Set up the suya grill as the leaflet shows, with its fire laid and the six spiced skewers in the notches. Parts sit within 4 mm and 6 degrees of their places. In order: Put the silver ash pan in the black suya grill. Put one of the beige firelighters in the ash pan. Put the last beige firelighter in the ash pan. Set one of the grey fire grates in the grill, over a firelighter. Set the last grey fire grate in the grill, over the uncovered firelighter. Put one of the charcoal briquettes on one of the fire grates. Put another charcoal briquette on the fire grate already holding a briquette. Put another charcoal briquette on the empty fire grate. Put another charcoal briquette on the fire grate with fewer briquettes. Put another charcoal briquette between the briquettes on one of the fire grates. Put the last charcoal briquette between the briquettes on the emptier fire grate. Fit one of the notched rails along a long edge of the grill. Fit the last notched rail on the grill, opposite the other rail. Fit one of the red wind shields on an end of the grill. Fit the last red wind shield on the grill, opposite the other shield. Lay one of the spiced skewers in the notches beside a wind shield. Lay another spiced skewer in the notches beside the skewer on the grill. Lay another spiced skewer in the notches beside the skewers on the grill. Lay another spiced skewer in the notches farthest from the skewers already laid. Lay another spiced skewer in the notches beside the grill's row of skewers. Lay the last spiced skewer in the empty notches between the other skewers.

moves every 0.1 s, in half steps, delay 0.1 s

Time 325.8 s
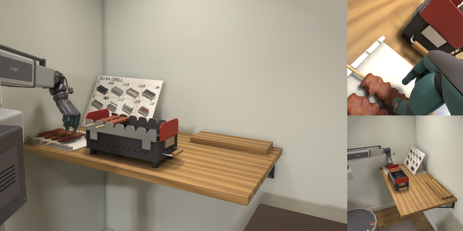C512 R387594602488599507586514450013t515525622i515570623m506536587r491532578l482533570e368537585

R503510500
R504520502500498500500
R501524502
R498524501
R497522502
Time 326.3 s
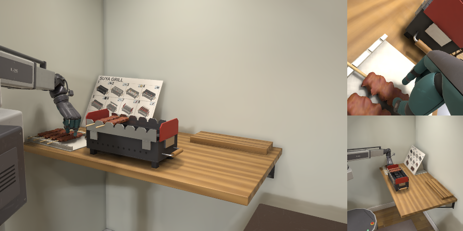C512 R387598603488599506586514451013t515525622i515570623m506536587r491532578l482533570e368539585

R497518502
R495516504
R495514504
hold
hold
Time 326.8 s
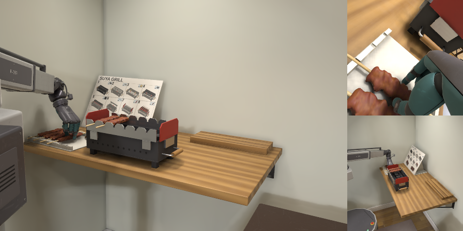C512 R386602603488599506586514451013t515525622i515570623m506536587r491532578l482533570e367543586

hold
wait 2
Rt500504500i501494499
Rt500505500i501493499
Rt500505500
Rt500501500i500504501
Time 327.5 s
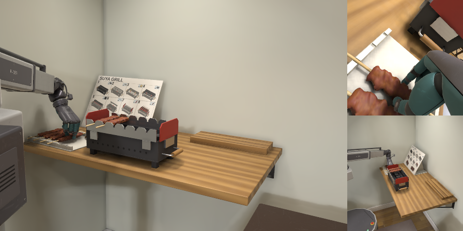C512 R386602603488599506586514451008t515527622i516565622m506536587r491532578l482533570e367543586

Rt502518494i502486497m500499498r500499498l501499499
Rt504534483i506467487m500498496r500499496l501499496
Rt507543473i509456476m500498496r500499496
Rm500498496r500499496l502499496
Rt506541474i509459476m500498496r500499496l502500496
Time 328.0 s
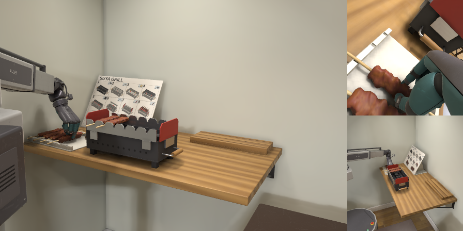C512 R386602603488599506586514451000t516534621i516560622m506535584r492531575l482531567e367543586

Rm501498496r500499496
Rm501499496r500499496l501499496
Rt507541473m500499496r500499496l500499496
Rm500499496r500499496
R501496502m500499496r500499496l500500498
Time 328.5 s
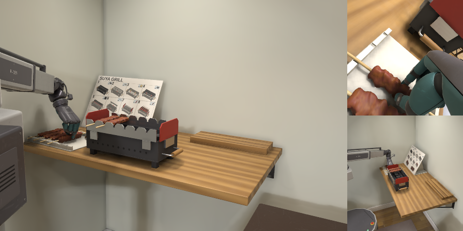C512 R386602603488599506586514451000t516534621i516559622m507532578r492529570l483530560e367543586

R501486502m500499496r500500496l501501498
R502468499501500502500
R503450498m500500498r500500497
R512432493504500505500
R521416488506498511500m500501498r500500497
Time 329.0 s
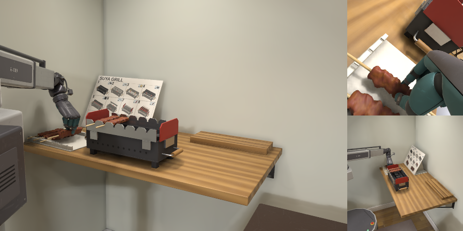C512 R386594603487599507586515451000t516534621i516559622m507531573r492529566l484531557e367537586

R535412480508498514500
R547414473510498515500
R560422466509498518500
R569434461509498518500
R580446456509500518500
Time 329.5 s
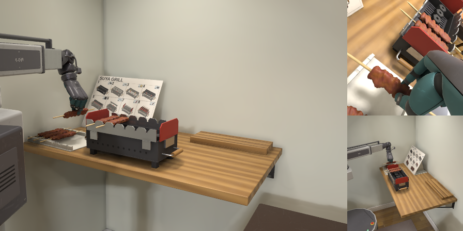C512 R396571597474595514584530454000t516534621i516559622m507532571r492528565l484531556e382514575

R586456454509500518500
R589464451509498518500
R589468451511498517500
R590472450511498517500
R590476450508498517500
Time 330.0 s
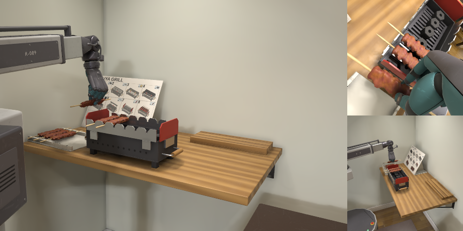C512 R418558584457587523577549459000t516534621i516559622m507532571r492528565l484531556e409503558

R592480449508498517500
R595486449509500518500
R592500449509500518500
R589518451510498515500
R575538459507498512500
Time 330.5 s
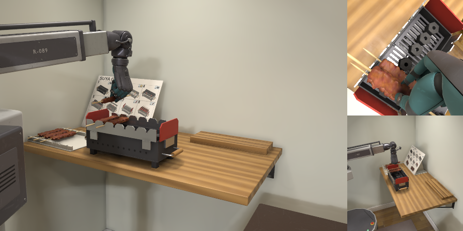C512 R443553570442576530568565465000t516534621i516559622m507532571r492528565l484531556e437499542

R552558472503500508500
R529562485501500504500
R511548494
R502528499
hold
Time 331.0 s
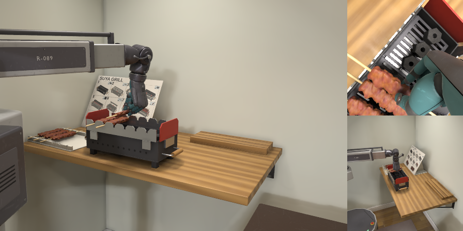C512 R455565563436570532562571468000t516534621i516559622m507532571r492528565l484531556e451511535

hold
R500502500
hold
R500510500500502500500
R502520499
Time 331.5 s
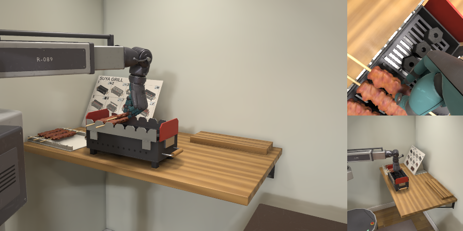C512 R455566563437571532563571468000t516534621i516559622m507532571r492528565l484531556e451512534

R500528497500502500500
R500532500
R500530500
R500524500
R500518500
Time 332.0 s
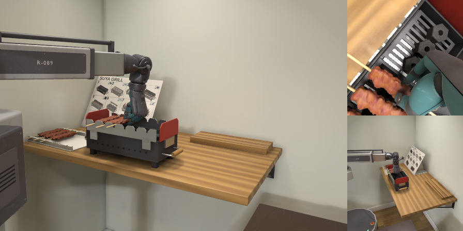C512 R455573563437570533562571467000t516534621i516559622m507532571r492528565l484531556e451517534

hold
hold
hold
Rt503524489i504478491r500500499
Rt501500500i500499500r500500501l500500501
Rt500499500i500501500r499500500l499500500
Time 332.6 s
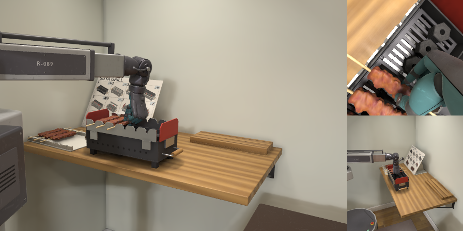C512 R455575563437570533562571467000t516533621i516560622m507532571r492528565l484531556e451519534

Rr500500499l500500499
Rt500500499i500499499r500500499l501500500
Ri500500499l501500500
Rt500500499i500501499
Ri500501499
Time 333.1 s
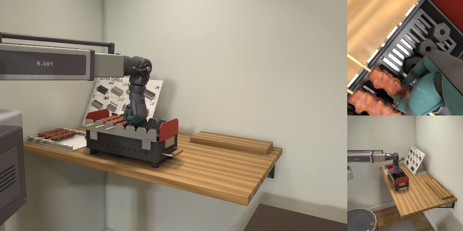C512 R455575563437570533562571467002t516530621i516563622m507532571r492528565l483531556e451519534

hold
hold
Rt499498501i499507501m499504516r499503513l499501515
Rm499504515r499503512l499501514
Rt500499501m500503510r499502508l499501510
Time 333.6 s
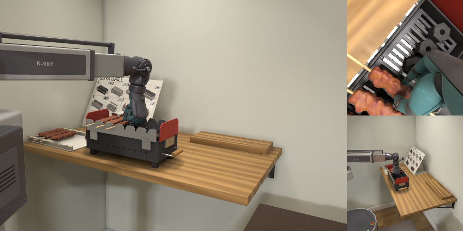C512 R455575563437570533562571467006t515529621i515567622m506533579r492530572l483531564e451519534

Rm500501502l500501502
R501498502495500491500t500500501i500502500m500501502r500500501l500501502
R501490502488498479500i500498500
R498486501484498470500
R498490501483500468500
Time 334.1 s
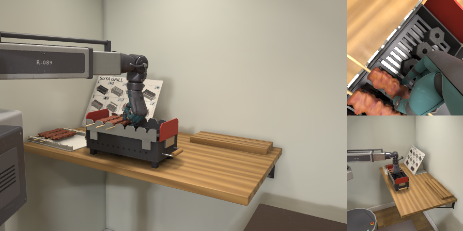C512 R456573563445579528570562464009t515528622i515569623m506536586r491531578l482532570e448517536

R497490502483500468500t500503500i500498500
R495486504483500468500t500505500i500498500
R492486506484500467500i500498500
R488488507484500467500i500497500
R483490508483500468500i501497500
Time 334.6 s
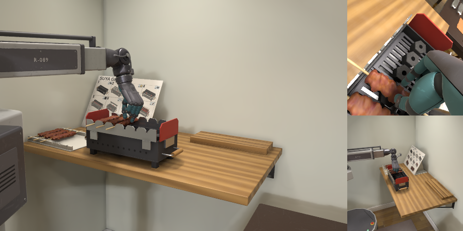C512 R456570563472595514585531457003t515533622i515566623m506536587r491531578l482532570e433513543

R480496510483500468500t500502499i500499500r500500499
R481502512483500468500i500499500m500499499r500500498l501500500
R483506511484500467500t500499500i500498500m500500501r500500499l500500501
R488508507487500474500m500500501
hold
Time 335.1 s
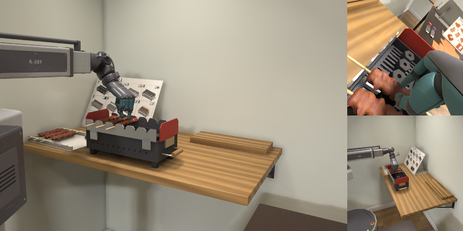C512 R452569565502600499589497455001t515534622i516563622m506536587r491531578l482532570e416517551

R498502501
R500502500500500500500
hold
R503506500
R504508499
R504512499
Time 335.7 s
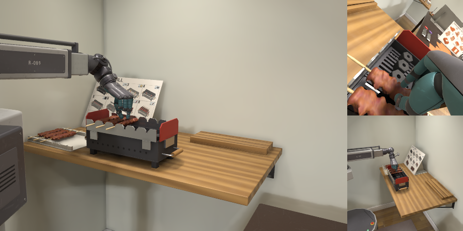C512 R452569565505600497589494455001t515533622i516562622m506536587r491531578l482532570e413519553

R506512498498500501500
R506510498
R503508498
R502508499
R503508500
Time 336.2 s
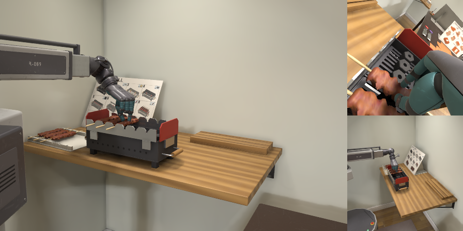C512 R453571564505600497589494455001t515533622i516562622m506536587r491531578l482532570e415521552

R503506500
R500502500
Rt500501500
hold
hold
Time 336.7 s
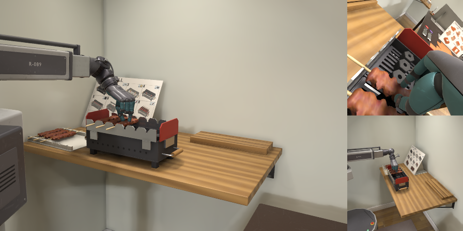C512 R453572564505600497589494455001t515533622i516562622m506536587r491531578l482532570e415521552

hold
Rt500501499
R503502500
R503496500
R500490500
R494486502
R491486505
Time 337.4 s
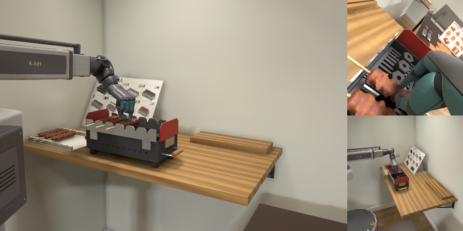C512 R454570564505600497589494455001t515533621i516562622m506536587r491531578l482532570e415520552

R494492505
Rt500499501
hold
hold
R498492501t500498500i500502500
R495478504t500495500i499505501
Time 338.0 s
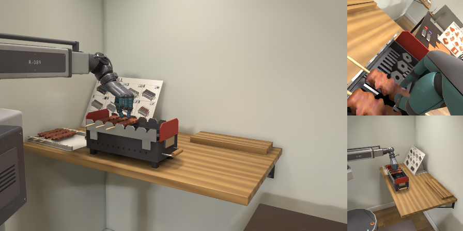C512 R452568564505600497589494455001t515533622i516562622m506536587r491531578l482532570e414518553

R480464513501500502500t500493500i499507501
R460458524502500503500
R437468536502500506500i500503500
R423482545503502508500
R417492550503502508500
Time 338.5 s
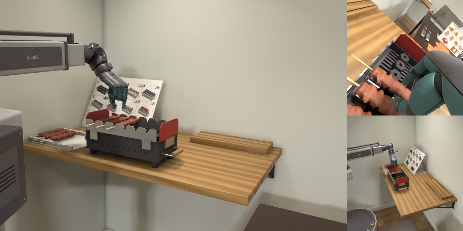C512 R443559569502600498589497455012t515526622i515569623m506536587r491531578l482532570e408510556

R415502551505502509500
R415508551506502511500
R413512551506500511500
R413514551505500509500
R415514551505502509500
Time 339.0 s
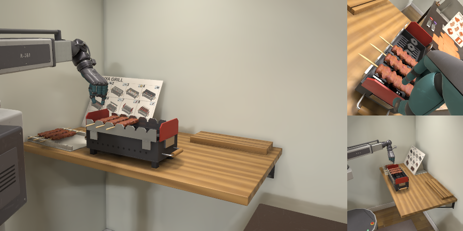C512 R420558583495600503588506453012t515525622i515570623m506536587r491531578l482532570e392508567

R415516551506502511500
R414520549506502511500
R419528548506502511500
R422538546506500511500
R426552545506500511500
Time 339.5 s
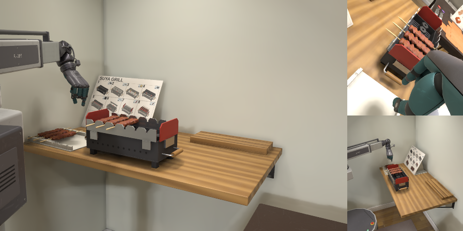C512 R396563597487599507586515452012t515525622i515570623m506536587r491531578l482532570e376510578

R434564539506502511500
R446578532505502509500
R460586524505500509500
R475588517503500508500
R486580508504502505500
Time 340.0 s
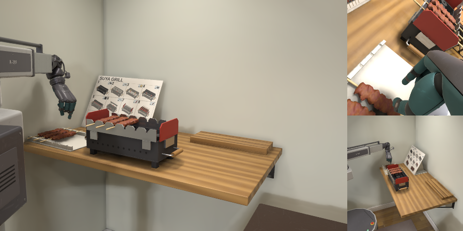C512 R379581606480597512585524452012t515525622i515570623m506536587r491531578l482532570e365524586

R495558504
R500538500
R500518500
hold
hold
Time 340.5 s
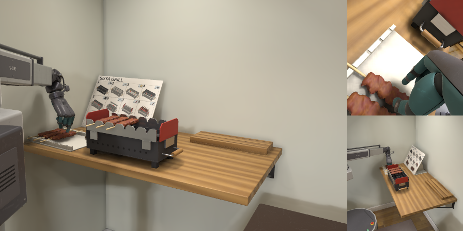C512 R377594608478597513584526452012t515525622i515570623m506536587r491531578l482532570e365535587

hold
R503512500498498501500
R504522502
R501526502
R498524501
R497520502
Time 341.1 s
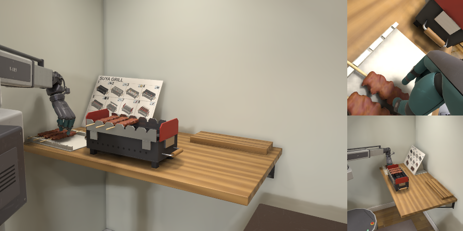C512 R378598608477597512584526452012t515525622i515570623m506536587r491531578l482532570e365538587

R495518504
R495516504
R497514502
hold
hold
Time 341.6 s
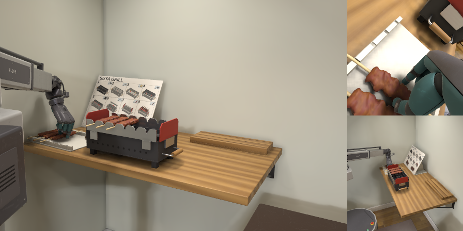C512 R376602608477597513584526452013t515525622i515570623m506536587r491531578l482532570e364541588

hold
Rt500505500i500494500
Rt500507500i501493499
Ri501494499
Rt500501499
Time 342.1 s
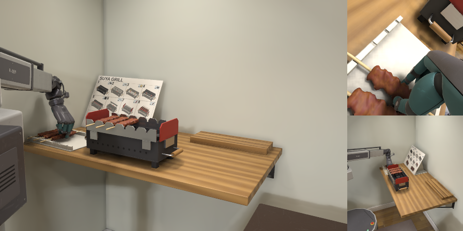C512 R376602608477597513584526452006t515529623i516564622m506536587r491531578l482532570e364541588

Rt500503499i499504501
Rt502520493i502487497m500499497r500499498l501500499
Rt505537482i506468487m500498496r500499496l502499496
Rt507544471i509457476m500498496
Rt507542472m500498496r500499496l502499496
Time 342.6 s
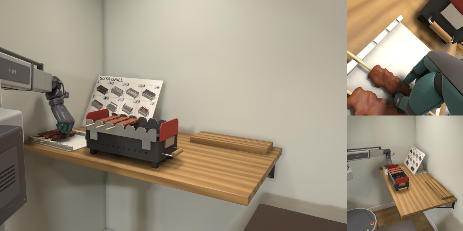C512 R376602608477597513584526452000t515534621i516561622m506535584r492531576l482531568e364541588

Rt507542472i509459477m500498496r500499496l502500496
Rt507542472m500498496r500499496l501500496
Rm500499496r500499496l501499496
Rm501499496r500499496l500499496
R501496502m501499496r500499496
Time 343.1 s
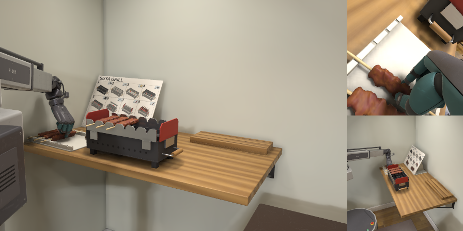C512 R376602608477597513584526452000t515535621i516560622m506532578r492529571l484530561e364541588

R501486502m500499496r500499496
R502470499m500499496r500500496l501501499
R503452498
R506432498499500498500i509458476m500500497r500500497l500501499
R511414494
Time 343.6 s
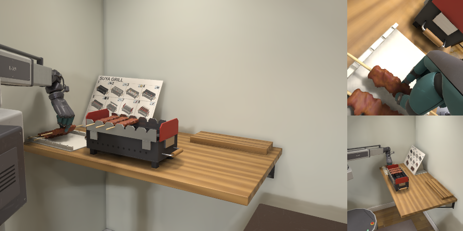C512 R377593608477597513584526452000t515535621i516561622m507531573r492529566l484530558e364535588

R518406491498498497500
R529404485496498495500m500501498r500501497
R541410478498498494500
R553418471498498494500
R566434464496500495500
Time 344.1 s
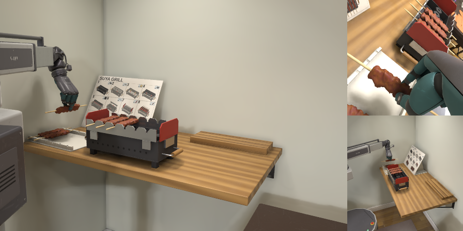C512 R385567604481598511586522453000t515535621i516561622m507532570r492529564l483531557e368514584

R576450458496500495500
R585466456498498494500
R590480453497498492500
R590492450495500494500
R591496451495500494500
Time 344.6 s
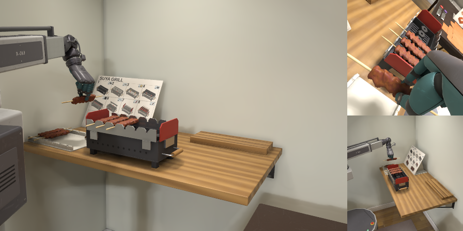C512 R407556592485599508587517453000t515535621i516561622m507532570r492529564l483531557e384504574

R591498451497500492500
R591500451498498494500
R593500450498498494500
R593500450497500492500
R591500451497500492500
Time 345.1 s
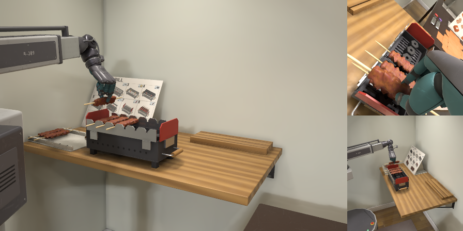C512 R432555578490599505588511454000t515535621i516561622m507532570r492529564l483531557e402504562

R591500451497498492500
R593500450497498492500
R593500450497500492500
R591502451497500492500
R590504453497498492500
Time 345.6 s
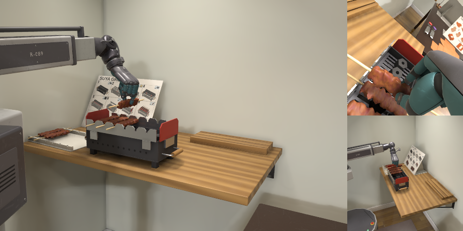C512 R458554563495600502589505454000t515535621i516561622m507532570r492529564l483531557e421504551

R589508451498498494500
R590516450498500494500
R584528455498500494500
R571542465
R550546476
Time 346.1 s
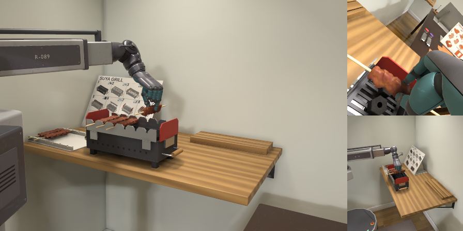C512 R481558550499600500589501455000t515535621i516561622m507532570r492529564l483531557e439508540

R524542489
R506528498
hold
hold
hold
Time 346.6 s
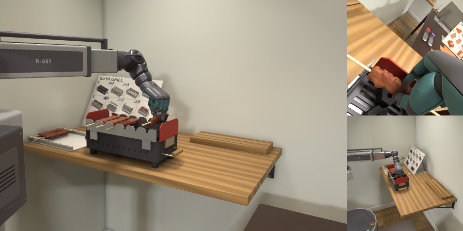C512 R486565548500600500589500455000t515535621i516561622m507532570r492529564l483531557e444515538

hold
R496514501502504496500
R492526499503508495500
R493530498502506496500
R497530500
R498526501500502500500
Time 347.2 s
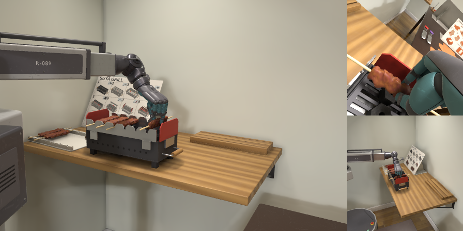C512 R485570547503600501588498452000t515535621i516561622m507532570r492529564l483531557e442519537

R500520500
R500512500
hold
hold
Rt504523489i504477491r500500499
Rt500499500i500499500r500501500l500501500
